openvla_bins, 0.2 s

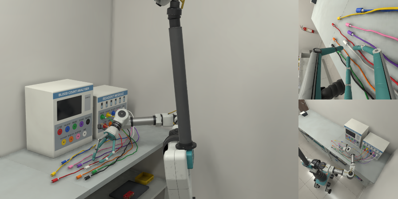R -284 317 1727, -43 74 -52, 27 65 71, 38, tips 0 -26 199, 22 12 200, -22 13 199. Base. Camera 1660, 6 -97 -23

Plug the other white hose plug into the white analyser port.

124 127 123 126 132 130 57 128 128 128 128 128 128 128 128 128 128 128 128
